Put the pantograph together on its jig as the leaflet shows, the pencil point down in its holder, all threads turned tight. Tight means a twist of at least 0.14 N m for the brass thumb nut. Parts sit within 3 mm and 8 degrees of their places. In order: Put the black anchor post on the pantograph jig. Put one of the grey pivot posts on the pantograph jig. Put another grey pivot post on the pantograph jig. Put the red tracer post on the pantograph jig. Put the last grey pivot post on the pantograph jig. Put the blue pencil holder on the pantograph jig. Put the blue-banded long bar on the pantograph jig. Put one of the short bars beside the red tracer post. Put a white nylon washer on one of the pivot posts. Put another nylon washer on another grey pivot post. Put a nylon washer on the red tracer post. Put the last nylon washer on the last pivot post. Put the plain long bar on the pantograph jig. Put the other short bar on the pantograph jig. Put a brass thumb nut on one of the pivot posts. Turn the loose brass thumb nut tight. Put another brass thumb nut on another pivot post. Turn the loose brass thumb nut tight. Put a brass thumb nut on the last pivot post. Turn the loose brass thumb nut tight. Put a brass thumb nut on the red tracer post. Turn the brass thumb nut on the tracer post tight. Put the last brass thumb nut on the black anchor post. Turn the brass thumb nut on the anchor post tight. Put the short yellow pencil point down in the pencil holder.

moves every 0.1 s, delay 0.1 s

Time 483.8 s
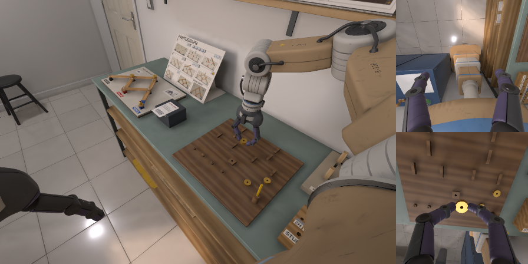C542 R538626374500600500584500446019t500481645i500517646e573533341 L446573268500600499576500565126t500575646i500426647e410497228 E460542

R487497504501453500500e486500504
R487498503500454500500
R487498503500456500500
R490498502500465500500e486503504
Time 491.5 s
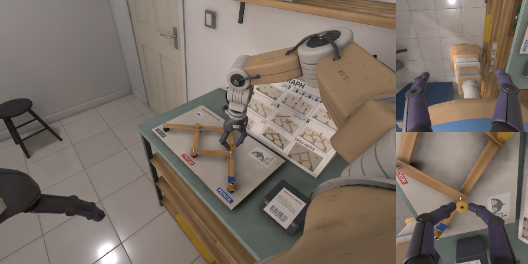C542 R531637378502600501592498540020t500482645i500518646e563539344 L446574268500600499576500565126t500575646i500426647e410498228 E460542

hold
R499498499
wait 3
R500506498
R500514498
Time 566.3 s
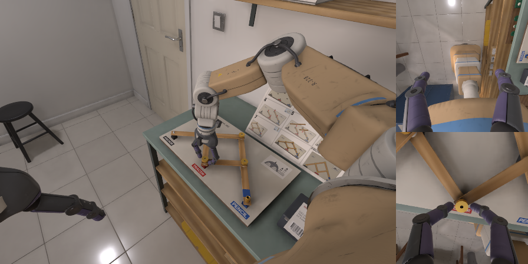C542 R504643367500600500589500454032t500475646i500524646e543541344 L446572268500600499576500565126t500575646i500426647e411497228 E460542

R500498498500442500500e497501500
R500497499500442500500e498504500
R502500498500443500500
R500498499500446500500t500504500i500496500e497502500
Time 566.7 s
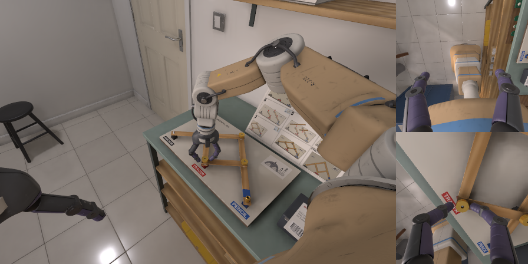C542 R505644367500600500594500534031t500475646i500524646e543542344 L446573268500600499576500565126t500575646i500426647e410498228 E460542

R500497498501464500500
R500498498t500504500i500495500
R500498499500498500500t500504500i500496500
Rt500501500i500497499
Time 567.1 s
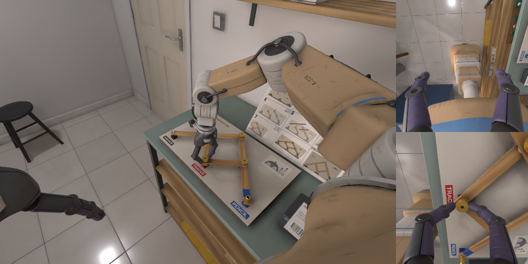C542 R504644367500600500579500562022t500480646i500520647e543542344 L446573268500600499576500565126t500575646i500426647e410497228 E460542

R500498498500500500500t500504499i500492498
R500498498500504500500t500505498i500491497
R500498498500523500500t500506498i500491497
R500499498500545500500t500507498
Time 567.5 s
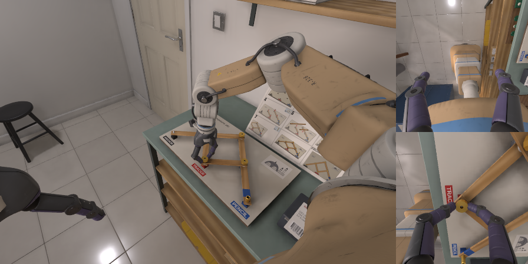C542 R504644367500600500586500552020t500481645i500518646e543542344 L446573268500600499576500565126t500575646i500426647e410497228 E460542

R500498498501556500500t500506498
R500498498501559500500
R500498498500558500500
R500499498500558500500
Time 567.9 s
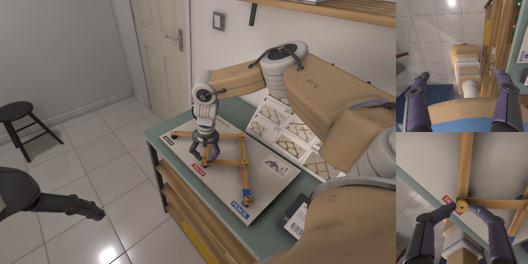C542 R504644367500600500596500472019t500482645i500518646e545546344 L446573268500600499576500565126t500575646i500426647e410497228 E460542

R500499498500558500500
R500498498500558500500
R500498498500558500500
R500499498500559500500
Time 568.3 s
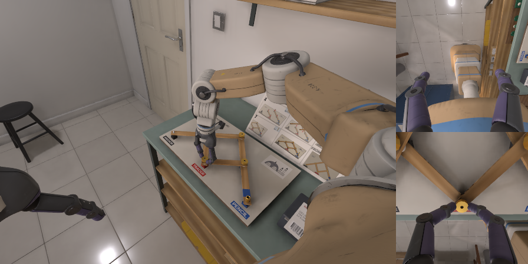C542 R504644367500600500543500410019t500482645i500518646e547550344 L446573268500600499576500565126t500575646i500426647e410497228 E460542

R500499498500558500500
R500498498500559500500e498505499
R500498498500559500500
R500499498500558500500e498502499
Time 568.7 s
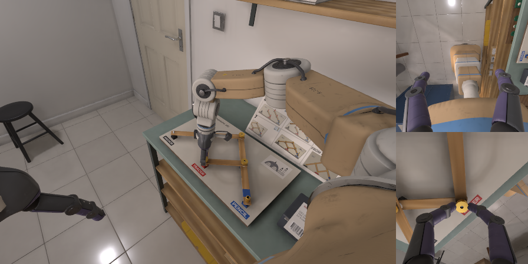C542 R504644367500600500462500408019t500482645i500518646e547553344 L446573268500600499576500565126t500575646i500426647e410497228 E460542

R500499498500559500500
R500498498500558500500e496500500
R500498498500559500500
R500498498500558500500e497500500
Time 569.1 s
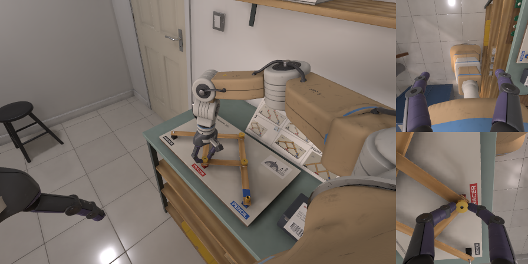C542 R504644367500600500405500468019t500481645i500518646e547554344 L446573268500600499576500565126t500575646i500426647e410497228 E460542

R500499498500558500500
R500498499500558500500e496499500
R500498499500557500500
R500498498501558500500e498499500
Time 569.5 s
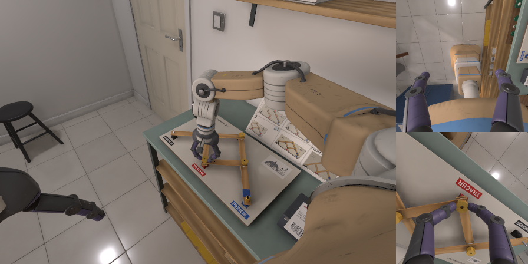C542 R504644367500600500413500549019t500481645i500518646e547554344 L446573268500600499576500565126t500575646i500426647e410497228 E460542

R500499498501559500500
R500498498500559500500
R500499498500559501500
R501499498500554500500e500504498
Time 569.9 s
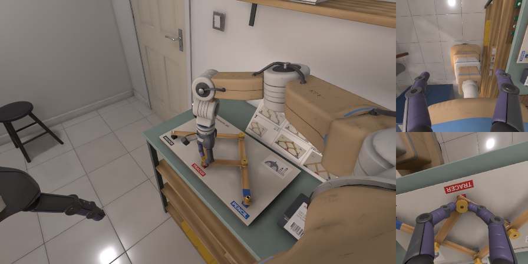C542 R504644367500600500479500598019t500482645i500518646e547556343 L446573268500600499576500565126t500575646i500426647e410497228 E460542

R501498498500535500500
hold
hold
hold
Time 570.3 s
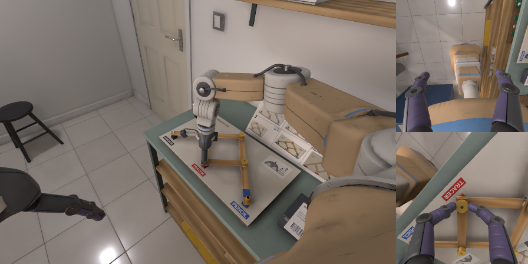C542 R504644367500600500509500600019t500482645i500518646e548556343 L446573268500600499576500565126t500575646i500426647e410497228 E460542

Rt500503499i500496499
Rt500501500i500499500
Rt500498500i500502500
Rt500496500i500504500
Rt500496500
hold
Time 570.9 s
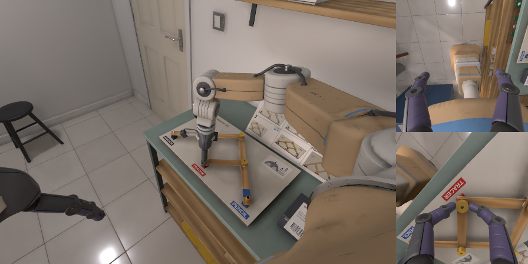C542 R504644367500600500509500600025t500479645i500521646e548556343 L446573268500600499576500565126t500575646i500426647e410497228 E460542

Rt500498500i500502500
Ri500502500
R500499499501488500500t500499500
R500499499501465500500
R500498498500447500500t500499500
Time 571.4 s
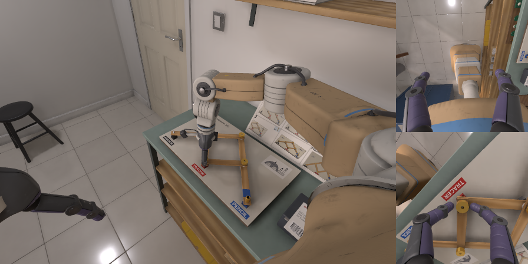C542 R504644367500600500497500600031t500476645i500524646e548556343 L446573268500600499576500565126t500575646i500426647e410497228 E460542

R500498498500440500500
R500498498500440499500
R500498498500441499500e493490501
R500498498500440500500
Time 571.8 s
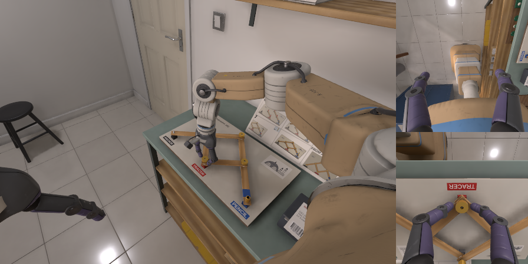C542 R504644367500600500422500563032t500475646i500524646e547553344 L446573268500600499576500565126t500575646i500426647e410497228 E460542

R500498499500441500500
R500498499500440500500
R500498498500440500500
R500498498500440500500
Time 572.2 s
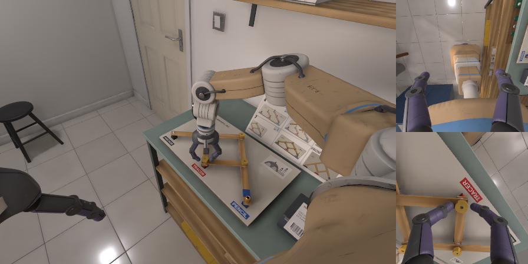C542 R504645367500600500402500482032t500475646i500524646e546550344 L446573268500600499576500565126t500575646i500426647e410498228 E460542

R500498498500440500500e493490501
R500498498500439500500
R500498498501439500500
R500498498501440500500
